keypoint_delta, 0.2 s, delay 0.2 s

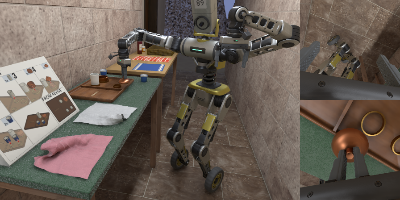R -163 386 1341, 0 100 -1, -54 1 84, 15. L 362 207 934, 0 100 0, -100 0 5, 110. Base. Camera 480, 1 38 92, 100 -1 0

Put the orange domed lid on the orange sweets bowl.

R430494577495500508505500496 L500500500 B500500500
